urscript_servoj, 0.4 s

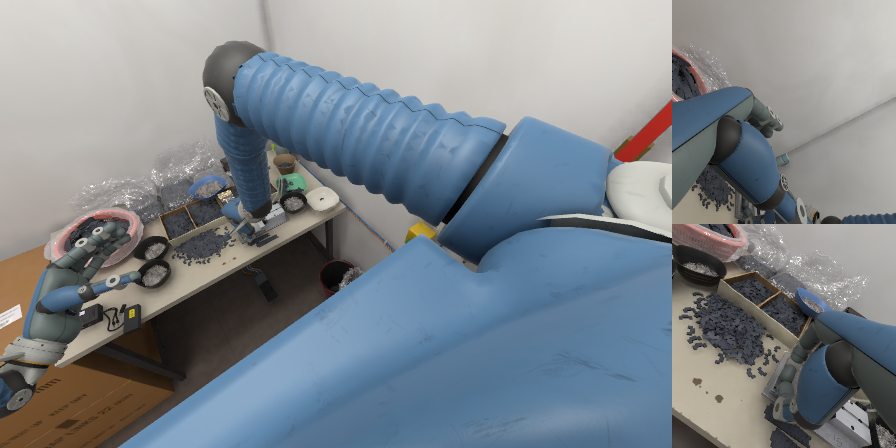R joints 97 -16 -5 78 -2 23 11, 793 -125 24, 8 1 -100, 99 14 8, 0, tips 30 62 176, 33 89 179, 11 71 105, -18 68 93. L joints 92 26 10 89 -74 85 93, 682 175 290, 8 -99 13, -100 -8 -3, 154, tips 26 17 196, 37 -167 199, 7 -168 200, -22 -169 194. Torso joints 408. Camera 86 -43 817, 51 -39 -77, -60 -80 1
servoj([1.6973, -0.2706, -0.0906, 1.3668, -0.0327, 0.4027, 0.2000]) # right
rq_move(255) # right
set_thumb([0.030, 0.062, 0.176]) # right
set_index([0.033, 0.089, 0.179]) # right
set_middle([0.011, 0.071, 0.105]) # right
set_ring([-0.018, 0.068, 0.093]) # right
servoj([1.6098, 0.4538, 0.1784, 1.5509, -1.2974, 1.4922, 1.6184]) # left
rq_move(0) # left
set_thumb([0.026, 0.017, 0.196]) # left
set_index([0.037, -0.167, 0.199]) # left
set_middle([0.007, -0.168, 0.200]) # left
set_ring([-0.022, -0.169, 0.194]) # left
set_torso([0.408])

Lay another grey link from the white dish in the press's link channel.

servoj([1.6919, -0.2709, -0.0922, 1.3616, -0.0313, 0.4030, 0.1994]) # right
set_thumb([0.030, 0.064, 0.175]) # right
set_index([0.034, 0.086, 0.177]) # right
set_middle([0.011, 0.071, 0.104]) # right
